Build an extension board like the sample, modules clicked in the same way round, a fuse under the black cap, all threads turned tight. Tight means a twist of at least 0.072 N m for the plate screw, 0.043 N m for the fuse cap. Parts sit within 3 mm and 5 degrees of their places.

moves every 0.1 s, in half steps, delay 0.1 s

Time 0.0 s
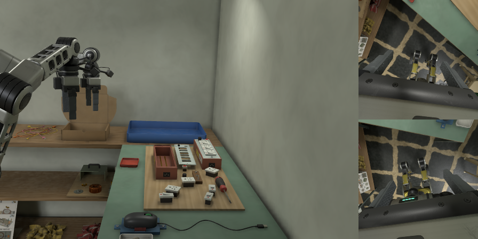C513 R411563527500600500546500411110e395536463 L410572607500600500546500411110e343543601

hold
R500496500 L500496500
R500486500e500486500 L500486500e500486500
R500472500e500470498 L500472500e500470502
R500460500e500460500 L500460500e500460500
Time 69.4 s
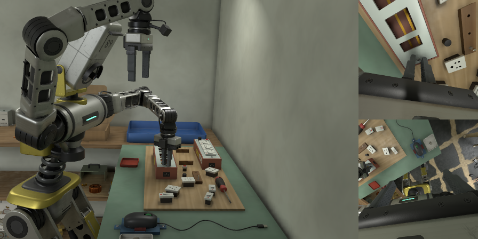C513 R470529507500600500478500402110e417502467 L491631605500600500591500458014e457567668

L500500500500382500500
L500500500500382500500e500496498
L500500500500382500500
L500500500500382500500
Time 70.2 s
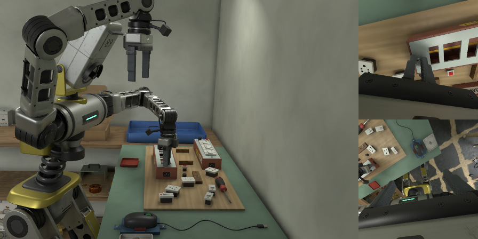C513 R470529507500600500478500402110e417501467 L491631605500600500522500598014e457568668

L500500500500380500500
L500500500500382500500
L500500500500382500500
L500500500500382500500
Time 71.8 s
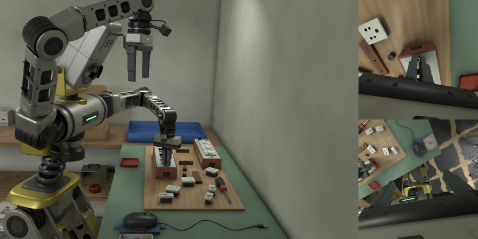C513 R470529507500600500478500402110e417502467 L491631605500600500413500549007e457568668

L500500500500618500500
L500500500500618500500
L500500500500618500500
L500500500500620500500
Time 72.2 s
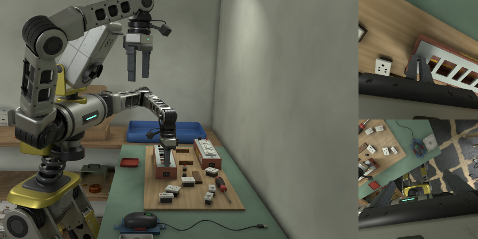C513 R470529507500600500478500402110e417501467 L491631605500600500483500598007e457568668

Re500502500 L500500500500620500500e500494500
L500500500500618500500
L500500500500618500500
L500500500500618500500
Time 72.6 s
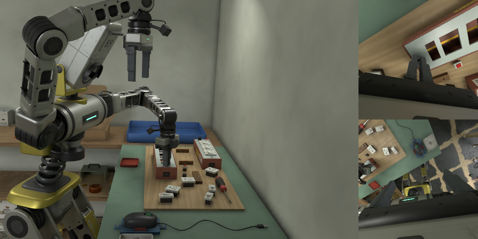C513 R470529507500600500478500402110e417502467 L491631605500600500566500575007e457567668

L500500500500618500500
L500500500500618500500
Re500502500 L500500500500618500500e500494500
L500500500500620500500
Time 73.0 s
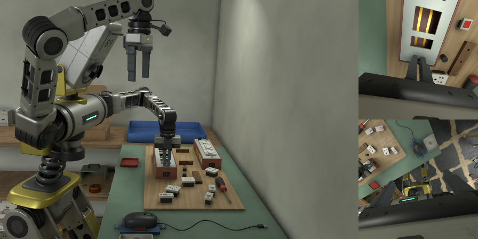C513 R470529507500600500478500402110e417502467 L491631605500600500600500496007e457568668

L500500500500620500500
L500500500500618500500
L500500500500618500500
L500500500500618500500
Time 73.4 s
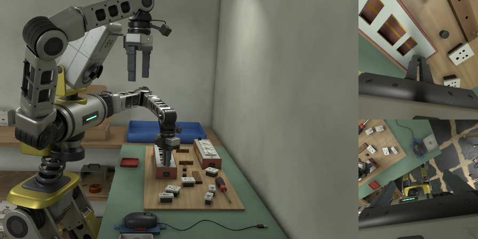C513 R470529507500600500478500402110e417502467 L491631605500600500559500420007e457567668

Re500502500 L500500500500618500500e500494500
Re495498505 L500500500500618500500
L500500500500618500500
L500500500500618500500
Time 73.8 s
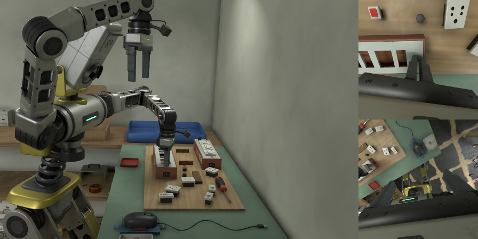C513 R470529507500600500478500402110e417502467 L491631605500600500475500403007e457567668

L500500500500612500510
L500500500500570500506
L500500500500524500500
hold
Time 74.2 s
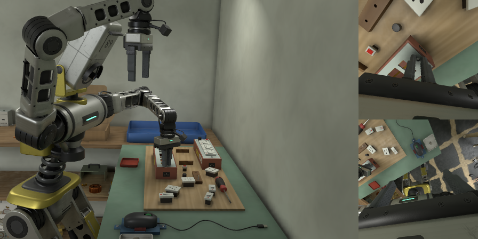C513 R470529507500600500478500402110e416502467 L491631605500600500422500438013e457567668

hold
hold
L500500500500450500500
L500500500500402500500
L500500500500384500500
